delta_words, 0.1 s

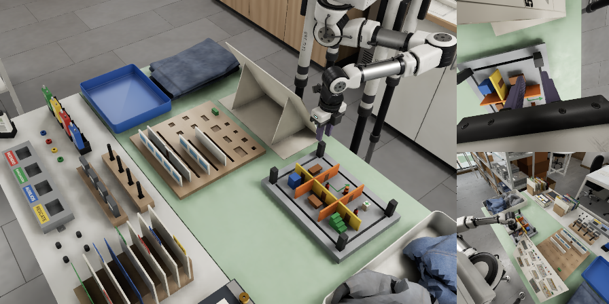R 320 993 1055, 0 100 0, 82 0 57, 30. Base. Camera 1138, 0 71 70, 100 0 0

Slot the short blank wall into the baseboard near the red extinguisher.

R left 28 up 9 near 44 tipaway 0 B500500500
